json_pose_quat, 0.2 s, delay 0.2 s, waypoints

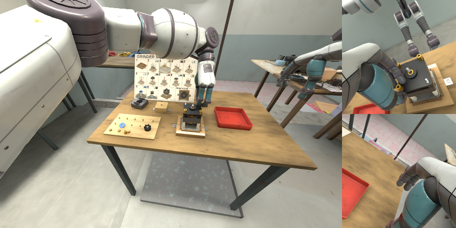R 727 -449 219, -1 0 -100, 100 -5 -1, 90, tips 22 3 153, 34 113 155, 9 113 154. L 730 -94 139, 1 1 -100, 99 17 1, 16, tips 21 -40 153, 34 -76 154, 9 -76 154. Base. Head 4 38. Camera 265 6 418, 79 6 -61, 7 -100 0
{"right": {"position": [0.727, -0.449, 0.219], "rotation": [0.003, -0.725, -0.688, 0.003], "gripper": 0.090, "thumb": [0.022, 0.003, 0.153], "index": [0.034, 0.113, 0.155], "middle": [0.009, 0.113, 0.154]}, "left": {"position": [0.730, -0.094, 0.139], "rotation": [0.001, -0.646, -0.763, -0.007], "gripper": 0.016, "thumb": [0.021, -0.040, 0.153], "index": [0.034, -0.076, 0.154], "middle": [0.009, -0.076, 0.154]}, "base": [0.000, 0.000, 0.000], "head": [0.075, 0.661]}

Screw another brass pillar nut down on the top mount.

{"right": {"position": [0.726, -0.449, 0.220], "rotation": [-0.002, -0.728, -0.686, 0.000], "index": [0.034, 0.114, 0.155]}, "left": {"position": [0.727, -0.091, 0.141], "rotation": [0.000, -0.246, -0.969, -0.001], "gripper": 0.017, "thumb": [0.021, -0.039, 0.153], "index": [0.034, -0.077, 0.154]}}
